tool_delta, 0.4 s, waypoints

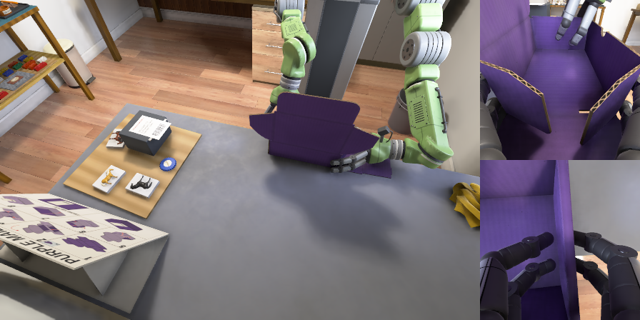R 98 608 569, -20 92 -33, -93 -8 35, 14, tips 18 -14 142, 18 16 144, -18 17 144, -18 -13 142. L 281 615 496, -93 22 30, 31 0 95, 126, tips 18 82 142, 18 -81 142, -18 -82 142, -18 82 142. Base. Camera 645, -3 81 59, 100 4 0

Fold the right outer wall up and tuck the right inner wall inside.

R521507446510491494506t500493505i500502503m500502503r500494505 L500500500500500500500t500498501i500503502m500500500r500497500 B500500500
